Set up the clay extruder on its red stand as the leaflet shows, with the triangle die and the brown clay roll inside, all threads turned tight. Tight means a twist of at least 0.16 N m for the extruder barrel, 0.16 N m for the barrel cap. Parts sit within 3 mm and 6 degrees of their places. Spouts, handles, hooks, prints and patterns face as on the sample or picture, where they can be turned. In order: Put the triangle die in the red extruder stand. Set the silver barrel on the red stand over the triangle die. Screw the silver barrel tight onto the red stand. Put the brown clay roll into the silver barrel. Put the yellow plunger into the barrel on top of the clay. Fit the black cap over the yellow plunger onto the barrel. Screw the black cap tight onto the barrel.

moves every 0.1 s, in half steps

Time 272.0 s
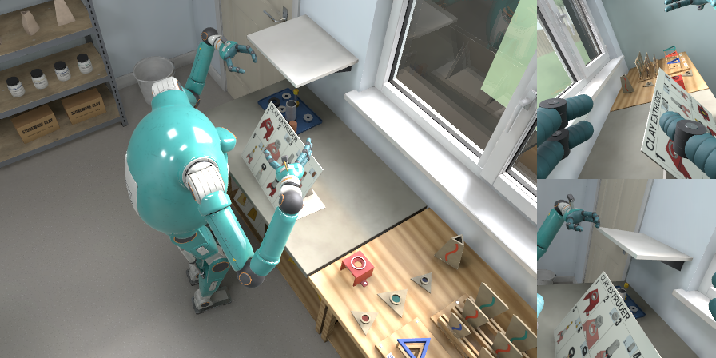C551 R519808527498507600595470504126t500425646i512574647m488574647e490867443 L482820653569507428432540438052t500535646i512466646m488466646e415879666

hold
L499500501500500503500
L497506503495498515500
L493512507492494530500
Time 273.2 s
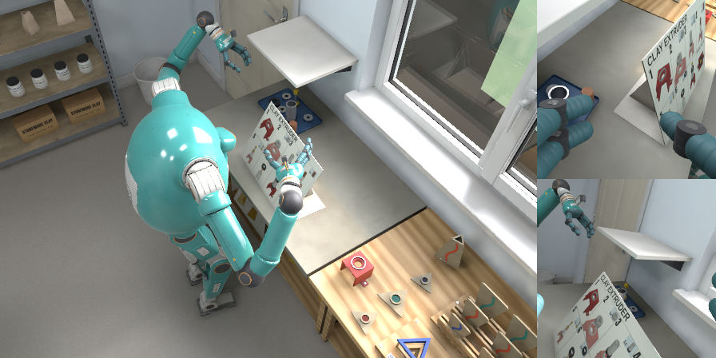C551 R519808527498507600595470504126t500425646i512574647m488574647e490867443 L476832666563563455451488414052t500535646i512466646m488466646e395854683

L503532544519466537500e458422523
L505536543520466533500
L505538543520466530500
L505544543521462527500
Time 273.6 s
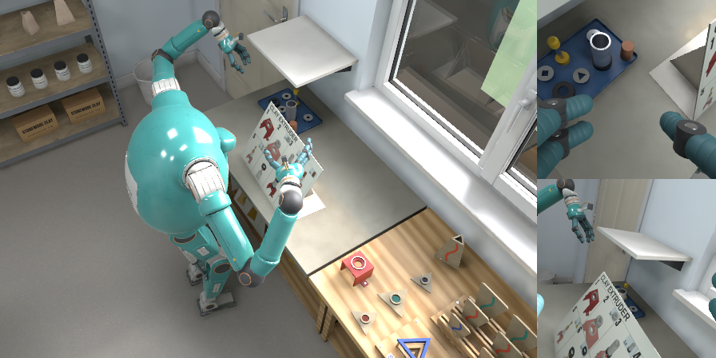C551 R519808527498507600595470504126t500425646i512574647m488574647e490867443 L477841677553583481477492403052t500535646i512466646m488466646e389840687

L503548538521458525500
L501556535519454523500
L496568528514446517500
L494582520507436510500
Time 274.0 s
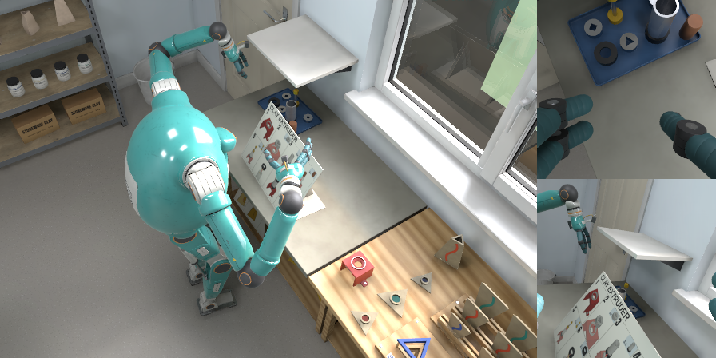C551 R519808527499507600595470504126t500425646i512574647m488574647e490867443 L476855684540591509515503401052t500535646i512466646m488466646e387832688

L493600504489424500500e489542488
L497614491471416489500e492576480
L512612486455416488500e502590476
L529602487444422490500e519592474
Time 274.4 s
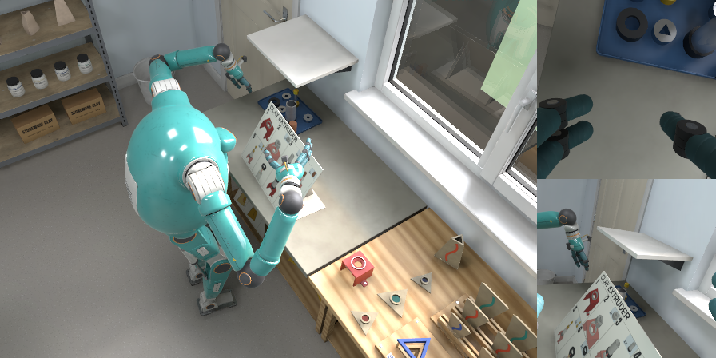C551 R519808527499507600595470504126t500425646i512574647m488574647e490867443 L478878682537592510569480430052t500535646i512466646m488466646e385846684

L544586491441428493500
L552586494438432498500
L561578500440436504500
L562568504446444510500
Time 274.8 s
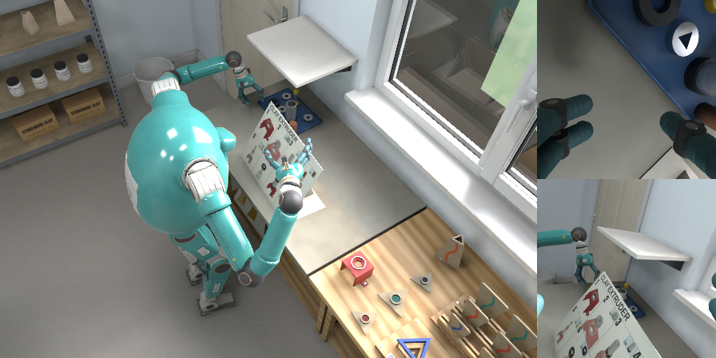C551 R519808527499507600595470504126t500425646i512574647m488574647e490867443 L488894681537592489590461479052t500535646i512466646m488466646e396862679

L554554504460456513500
L542536504476470512500
L523516503489484505500
hold
